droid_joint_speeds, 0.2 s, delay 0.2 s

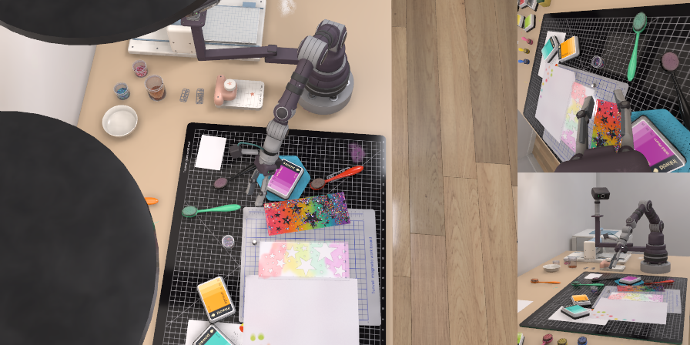R joints 17 44 -8 90 -3 9 -139, 386 -159 114, 56 -25 -79, -75 -55 -36, 34. Camera 891 -72 1419, -40 -6 -92, -9 100 -2

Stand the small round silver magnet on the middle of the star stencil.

[-0.21, 0.61, -0.20, -0.57, 0.03, -0.31, -0.55, 0.63]
